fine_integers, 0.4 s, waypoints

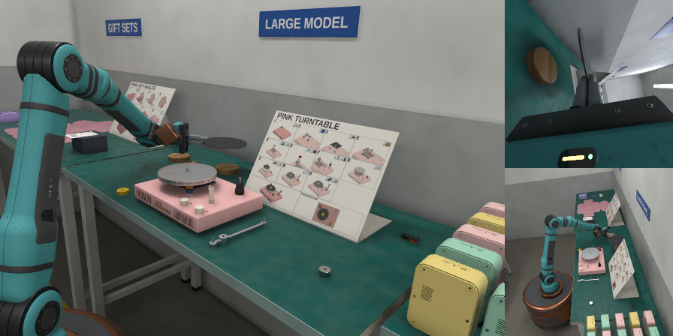R 432 624 123, 98 -19 -3, 3 -1 100, 2. Base. Camera 579 -756 460, 2 95 -30, 100 -1 3
43171,62417,12320,13194,10863,10520,221,0,0,0

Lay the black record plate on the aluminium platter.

38464,48215,13950,13985,9972,9343,42,16,7,0
